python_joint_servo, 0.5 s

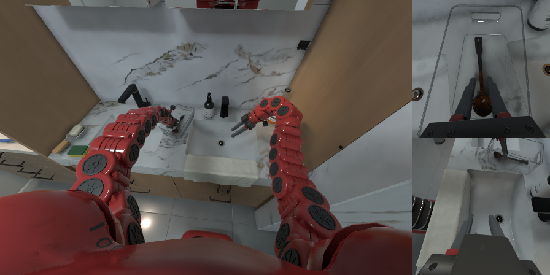R joints 27 23 -12 12 29 -39 -82, 683 -94 137, 0 57 -82, 100 0 -1, 36. L joints 37 32 -17 -10 17 -9 160, 796 281 29, 51 -5 -86, -10 -100 0, 26. Torso joints 695. Camera 161 8 735, 61 6 -79, 10 -99 0
right.servo_j([0.477, 0.394, -0.210, 0.204, 0.499, -0.676, -1.423])
right.gripper.move(0.036)
left.servo_j([0.640, 0.563, -0.302, -0.170, 0.292, -0.153, 2.796])
left.gripper.move(0.026)
torso.move(0.695)

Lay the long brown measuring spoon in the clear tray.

right.servo_j([0.463, 0.392, -0.199, 0.205, 0.506, -0.676, -1.428])
left.servo_j([0.571, 0.614, -0.271, -0.216, 0.471, -0.145, 2.661])
torso.move(0.698)
